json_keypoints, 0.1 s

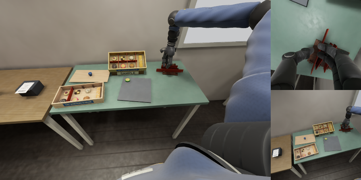R 758 -632 96, -4 1 -100, 97 -24 -4, 10, tips 0 -17 177, 15 15 178, -15 15 178. Base. Camera 129 -42 632, 63 -29 -72, -42 -91 0
{"arm": {"points": [762.7, -633.6, 215.6, 743.4, -628.5, 96.3, 772.3, -635.7, 95.0], "thumb": [0.0, -17.0, 176.5], "index": [15.2, 15.2, 177.6], "middle": [-15.2, 15.4, 178.1]}, "base": [0.0, 0.0, 0.000]}

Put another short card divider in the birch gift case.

{"arm": {"points": [788.8, -682.0, 214.4, 769.4, -675.7, 95.2, 797.7, -685.9, 93.8], "thumb": [0.0, -17.6, 176.9], "index": [15.2, 16.2, 177.8], "middle": [-15.2, 16.1, 178.5]}}
